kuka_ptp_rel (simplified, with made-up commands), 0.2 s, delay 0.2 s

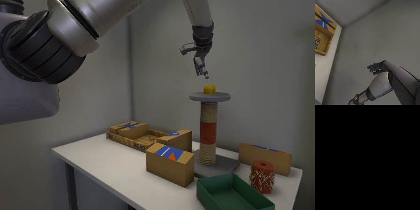R joints 138 28 27 80 -26 -26 -43, 645 -148 1071, 30 -13 -94, 68 73 12, 81, tips 13 -11 103, 18 89 104, 3 89 106, -11 89 102. Torso joints 759. Base. Camera -70 -539 1090, 73 66 -17, 66 -75 -1

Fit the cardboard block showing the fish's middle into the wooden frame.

PTP_REL {A1 0.07, A2 -0.31, A3 -0.07, A4 0.04, A5 0.01, A6 0.08, A7 0.24}
SET_base({forward -0.1, left -44.8, turn_left 0.05})
